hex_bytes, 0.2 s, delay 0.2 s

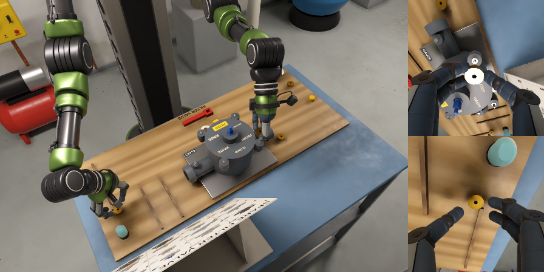R -308 843 399, 0 100 0, -66 0 -75, 35, tips 0 -26 145, 12 25 147, -12 26 147. L 133 710 557, 0 100 0, 7 0 -100, 19, tips 0 18 145, 12 -17 146, -12 -18 146. Base. Camera 903, -4 79 61, 100 5 0

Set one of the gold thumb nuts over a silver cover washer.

800800800800800800B7E800800800800800800800800800800800800800800800F83800800800800800800800800800800800800
